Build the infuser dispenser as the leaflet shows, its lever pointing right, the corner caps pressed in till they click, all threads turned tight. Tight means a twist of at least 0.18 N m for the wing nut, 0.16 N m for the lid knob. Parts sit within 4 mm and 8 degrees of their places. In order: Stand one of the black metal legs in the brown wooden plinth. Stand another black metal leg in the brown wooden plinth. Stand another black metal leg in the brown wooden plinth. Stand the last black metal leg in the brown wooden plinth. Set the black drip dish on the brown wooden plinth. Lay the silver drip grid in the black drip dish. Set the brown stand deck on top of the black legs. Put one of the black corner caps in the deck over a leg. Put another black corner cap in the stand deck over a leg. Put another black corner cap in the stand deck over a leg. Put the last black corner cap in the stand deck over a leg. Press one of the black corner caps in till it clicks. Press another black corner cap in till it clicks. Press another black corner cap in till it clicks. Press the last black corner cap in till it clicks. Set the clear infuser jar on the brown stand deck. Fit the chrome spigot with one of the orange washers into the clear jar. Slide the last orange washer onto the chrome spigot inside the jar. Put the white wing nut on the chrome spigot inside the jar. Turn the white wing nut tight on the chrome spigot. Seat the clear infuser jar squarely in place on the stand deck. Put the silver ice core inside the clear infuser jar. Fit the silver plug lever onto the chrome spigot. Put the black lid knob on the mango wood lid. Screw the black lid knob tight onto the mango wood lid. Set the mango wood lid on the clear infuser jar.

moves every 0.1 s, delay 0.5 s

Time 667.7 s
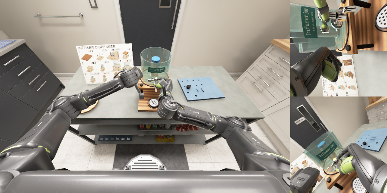C552 R514595356448534578582495556011t515529624i515566625m507544566r490542558l479541553e587600286 L476605372450571550430500429000t521456580i518453624m506456574r490460566l478461560e414587303 E500552

Ri501494499
Rt500505499
hold
hold
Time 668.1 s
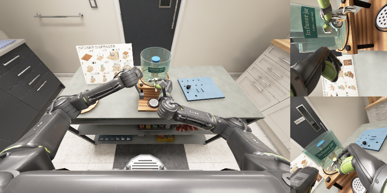C552 R514596356448534579582495556011t516529624i515566625m507544566r490542558l479541553e588601286 L476605372450571550430500429000t521456580i518453624m506456574r490460566l478461560e414587303 E500552

hold
R499498499
hold
hold
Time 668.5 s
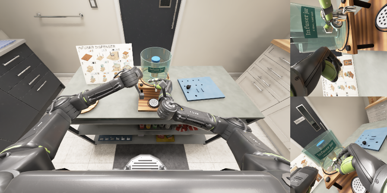C552 R514597356448534578582495556011t515529624i515566625m507544566r490542558l479541553e588601285 L476605372450571550430500429000t521456580i518453624m506456574r490460566l478461560e414587303 E500552

hold
R500501498
R500504498
R500505499
